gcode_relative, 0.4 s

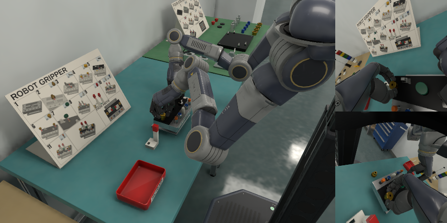R 473 -83 100, 0 1 -100, -48 88 1, 17, tips 14 31 124, 24 64 126, 6 64 125, -10 42 56, -22 42 51. L 473 78 100, 0 0 -100, -84 -54 0, 18, tips 14 -30 124, 24 -62 125, 6 -63 125, -10 -42 56, -22 -42 51. Base. Camera 125 748 701, 35 -71 -62, -90 -44 1

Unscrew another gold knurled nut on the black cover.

T1 G91 G1 X-0.8 Y0.6 Z0.1 A-0.3 B0.1 C-35.0 S24.4
T1 M100 (thumb) 0.3 -6.1 -0.7
T1 M100 (index) 0.6 6.3 -0.4
T1 M100 (middle) -0.2 5.1 -0.2
T2 G91 G1 X-0.2 Y0.3 Z0.4 A-0.1 B0.2 C-35.1 S25.6
T2 M100 (thumb) 0.0 6.4 0.3
T2 M100 (index) 0.1 -4.3 0.1
T2 M100 (middle) -0.2 -6.1 0.3
